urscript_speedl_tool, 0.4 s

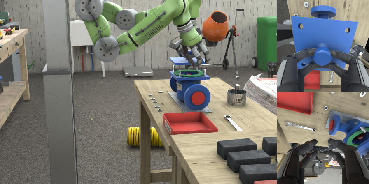R 247 280 1479, 42 89 18, -39 -1 92, 27, tips 18 -22 147, 18 22 146, -18 21 146, -18 -21 146. L 234 302 1692, 1 100 -1, 99 0 13, 16, tips 17 14 132, 18 -17 132, -18 -5 130, -18 5 129. Base. Camera 1315, 0 26 96, 100 1 0

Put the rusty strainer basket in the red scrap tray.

speedl(in_tool([-0.156, 0.046, 0.082, 0.00, 0.00, 0.00]), a=5) # right
rq_move(198) # right
set_thumb([0.000, 0.000, 0.000]) # right
set_index([0.000, 0.000, 0.000]) # right
set_middle([0.000, 0.000, 0.000]) # right
set_ring([0.000, 0.000, 0.000]) # right
speedl(in_tool([0.221, 0.000, -0.002, 0.00, 0.00, 0.00]), a=5) # left
rq_move(253) # left
set_thumb([0.000, 0.000, 0.000]) # left
set_index([0.000, 0.000, 0.000]) # left
set_middle([0.000, 0.000, 0.000]) # left
set_ring([0.000, 0.000, 0.000]) # left
set_base([0.000, 0.000, 0.000])
